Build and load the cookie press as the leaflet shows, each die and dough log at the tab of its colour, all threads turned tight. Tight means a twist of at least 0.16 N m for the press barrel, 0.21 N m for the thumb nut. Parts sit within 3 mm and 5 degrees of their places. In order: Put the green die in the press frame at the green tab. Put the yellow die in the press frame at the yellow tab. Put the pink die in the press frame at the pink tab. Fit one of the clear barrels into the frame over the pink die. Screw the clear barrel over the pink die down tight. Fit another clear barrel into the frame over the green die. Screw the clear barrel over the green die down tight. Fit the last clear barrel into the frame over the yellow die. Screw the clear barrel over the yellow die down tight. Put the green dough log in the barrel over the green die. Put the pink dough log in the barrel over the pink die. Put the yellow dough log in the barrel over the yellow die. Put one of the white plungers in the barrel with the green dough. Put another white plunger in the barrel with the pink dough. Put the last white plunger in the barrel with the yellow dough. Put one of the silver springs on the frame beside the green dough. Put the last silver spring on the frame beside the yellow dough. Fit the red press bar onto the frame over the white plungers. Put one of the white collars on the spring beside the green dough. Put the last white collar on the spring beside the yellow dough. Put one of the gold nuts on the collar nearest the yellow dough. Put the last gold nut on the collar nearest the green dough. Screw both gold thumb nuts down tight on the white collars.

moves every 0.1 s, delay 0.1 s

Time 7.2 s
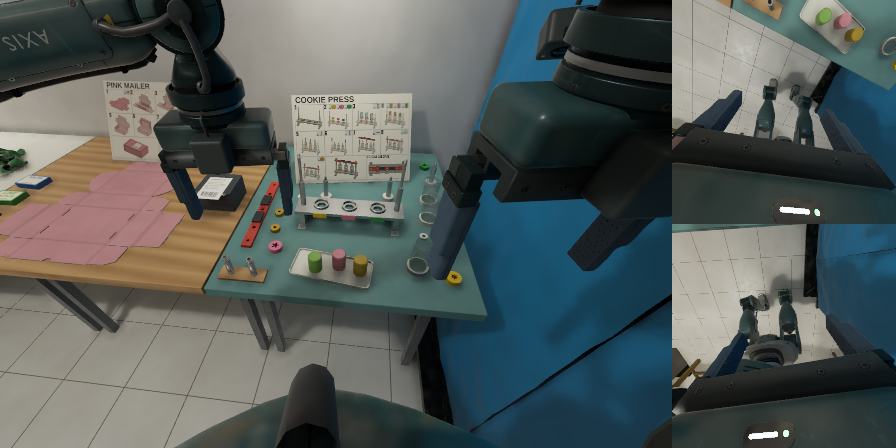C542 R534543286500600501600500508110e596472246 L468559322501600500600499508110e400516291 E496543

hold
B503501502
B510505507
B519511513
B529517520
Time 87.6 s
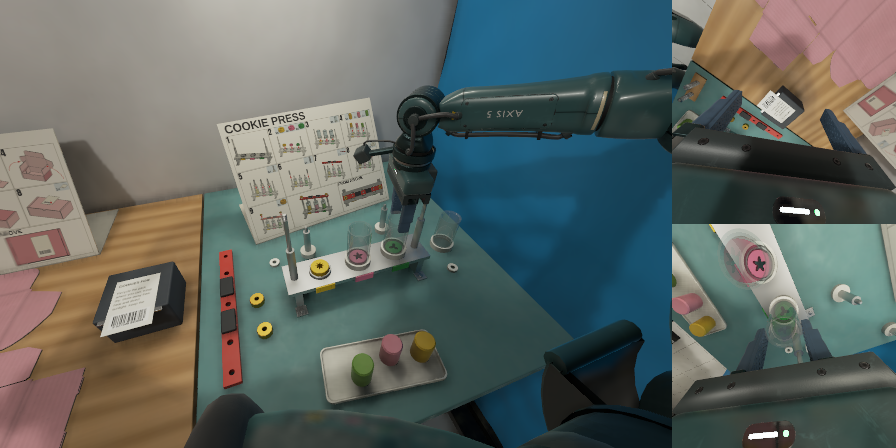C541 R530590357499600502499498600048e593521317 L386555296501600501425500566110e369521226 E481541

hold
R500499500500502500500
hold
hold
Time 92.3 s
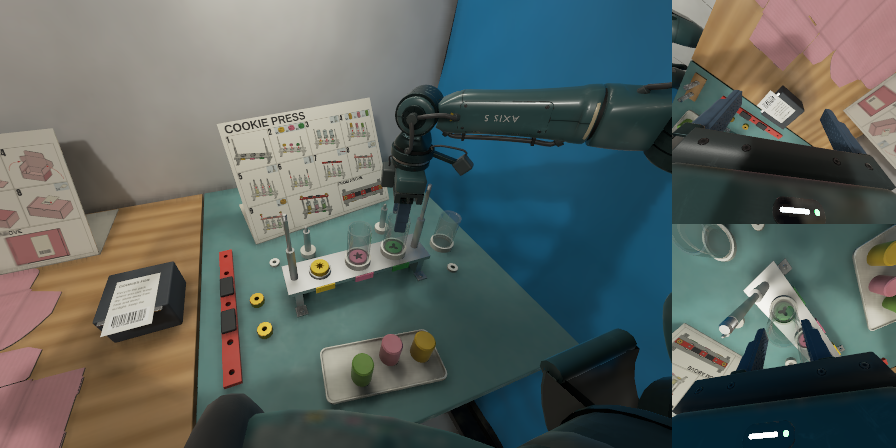C541 R529589357499600501479501402048e594526318 L386555296501600501425500566110e369521226 E481541

R500500500500558500500
R500500500500558500500
R500500500500559500500
R500500500500559500500e498495500
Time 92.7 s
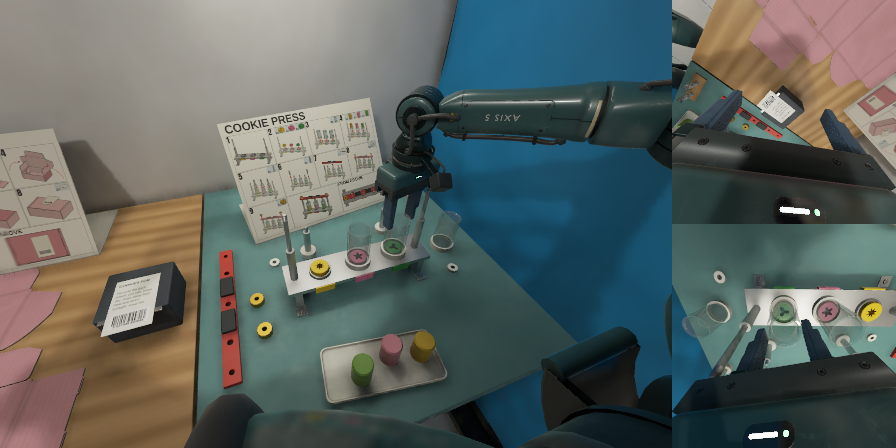C541 R529590357499600501411500454048e594525318 L386555296501600501425500566110e369521226 E481541

R500500500500558499500
R500500500500558499500
R500500500500558500500
R500500500500558499500e498495500
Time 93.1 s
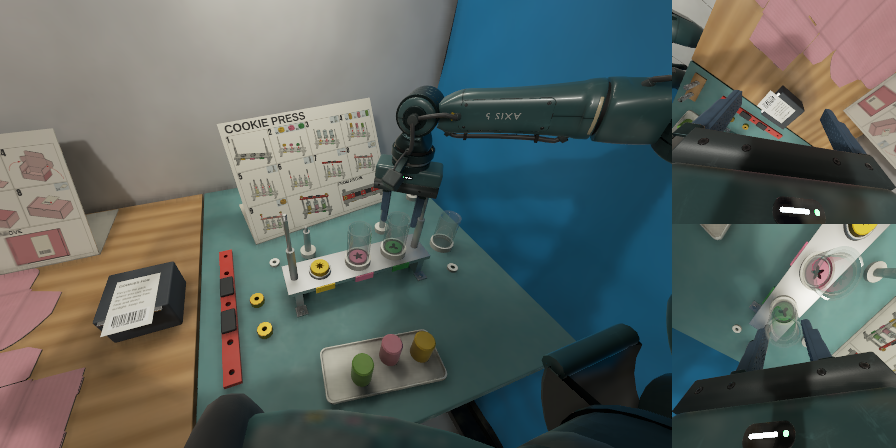C541 R529590357499600501408499540048e593523317 L386555296501600501425500566110e369521226 E481541

R500500500500558499500
R500500500500559500500
R500500500500559500500e498495500
R500500500500559500500
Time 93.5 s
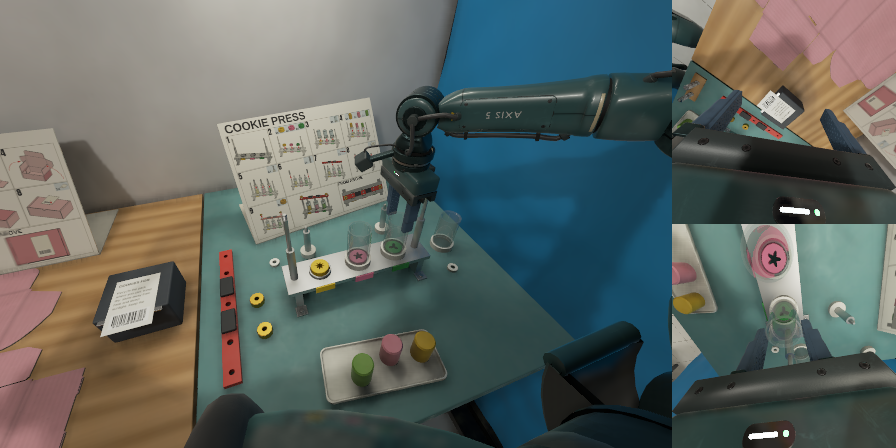C541 R529590357499600501472498596048e593522317 L386555296501600501425500566110e369521226 E481541

R500500500500545500500
R500500500500522500500
hold
hold
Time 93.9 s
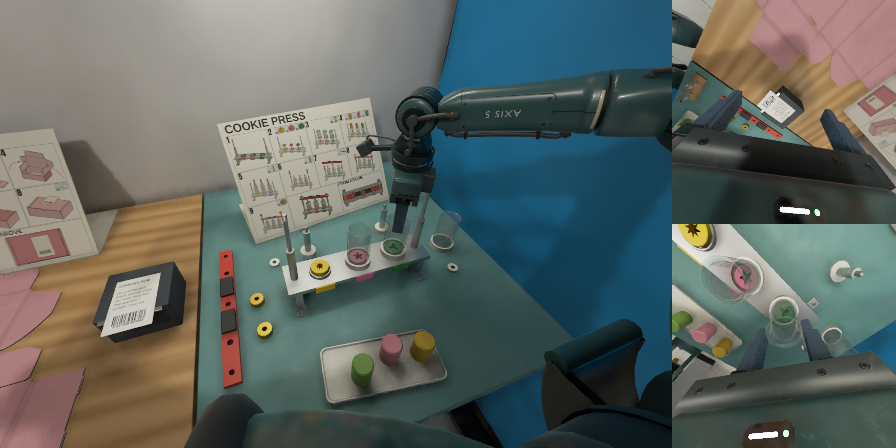C541 R529590357499600501524499597048e593521317 L386555296501600501425500566110e369521226 E481541

R500499500500500500510
hold
R500500500
hold
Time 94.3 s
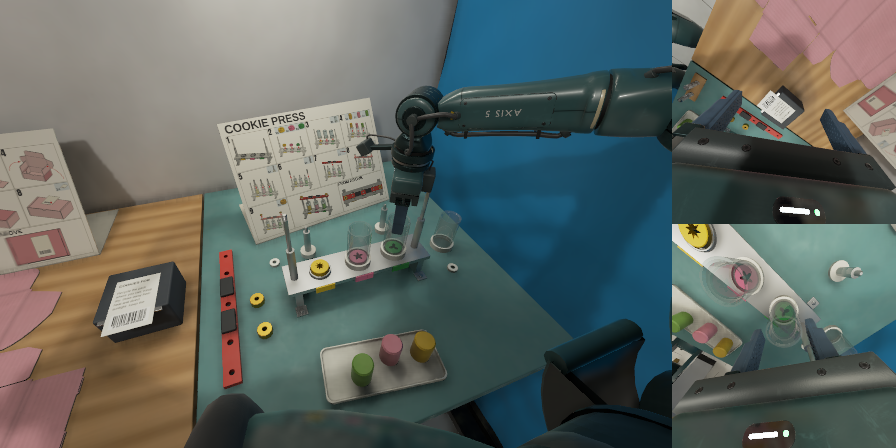C541 R529590357499600502524499597058e593521317 L386555296501600501425500566110e369521226 E481541

R500500500499496500500
R500500500499477500500
R500500500500456500500e500501500
R500500500501447500500
